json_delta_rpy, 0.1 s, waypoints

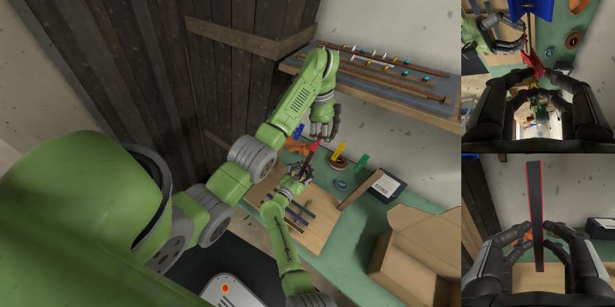R 649 76 151, 100 -4 0, -4 -100 -3, 17, tips 18 -18 147, 18 15 146, -18 16 147, -18 -16 147. L 667 60 334, 13 -38 -91, 98 -9 18, 11, tips 19 14 145, 18 -13 144, -18 -5 141, -18 5 141. Base. Camera 103 41 786, 51 40 -76, 61 -79 -1

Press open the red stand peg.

{"right": {"position": {"x": -0.7, "y": 0.1, "z": -0.8}, "grip": 0.01, "thumb": {"thumb_x": 0.0, "thumb_y": 1.9, "thumb_z": -0.3}, "index": {"index_x": 0.0, "index_y": -5.2, "index_z": -1.6}, "middle": {"middle_x": 0.0, "middle_y": -5.5, "middle_z": -1.7}, "ring": {"ring_x": 0.0, "ring_y": 6.3, "ring_z": -2.2}}, "left": {"position": {"x": -0.8, "y": -0.2, "z": -0.1}, "rotation": {"roll": -0.2, "pitch": -0.7, "yaw": 0.5}, "grip": 0.00, "thumb": {"thumb_x": -0.2, "thumb_y": -26.9, "thumb_z": -15.2}, "index": {"index_x": 0.0, "index_y": 32.4, "index_z": -19.6}, "middle": {"middle_x": 0.0, "middle_y": 24.7, "middle_z": -15.5}, "ring": {"ring_x": 0.0, "ring_y": -24.8, "ring_z": -15.5}}, "base": {"forward": -0.3, "left": -0.7, "turn_left": 0.0}}
